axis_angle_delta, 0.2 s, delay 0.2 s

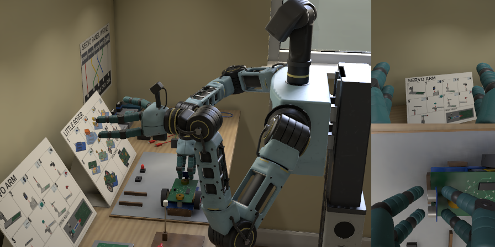R 396 -149 87, 0 0 -100, -2 100 0, 23, tips 19 -20 131, 19 19 131, -19 19 131, -19 -20 131. L 471 372 485, 98 -19 -7, -19 -98 3, 112, tips 19 66 131, 19 -66 131, -19 -66 131, -19 66 131. Base. Camera 82 1598 980, 17 -91 -37, -98 -18 0

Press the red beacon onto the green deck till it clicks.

right position: 0.7 -0.3 3.7; rotation: -0.35 -0.94 -0.02 0.3; gripper: 2.4; thumb: 0.0 0.0 0.1; index: 0.0 0.1 0.0; middle: 0.0 0.1 0.0; ring: 0.0 -0.1 0.0
left position: 0.0 0.0 0.0; rotation: 0.43 -0.90 0.01 0.1
